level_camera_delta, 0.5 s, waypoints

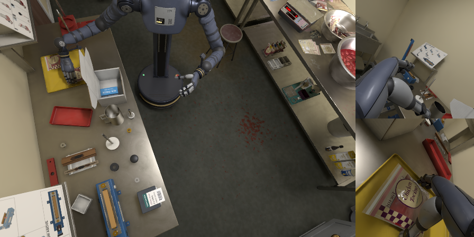R -624 1195 728, -17 98 -10, 39 -2 -92, 96, tips 15 -18 119, 21 116 118, 4 116 118, -12 116 116, -28 113 96. L 108 893 524, -96 17 -24, -18 29 94, 96, tips 15 12 123, 21 -106 124, 4 -106 125, -13 -107 122, -28 -104 102. Base. Camera 2062, 11 94 33, 99 -11 0

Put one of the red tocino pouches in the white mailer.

R499505500507500485500t500494498i500501500m500501501r500502499l500502498 L500500500 B500500500
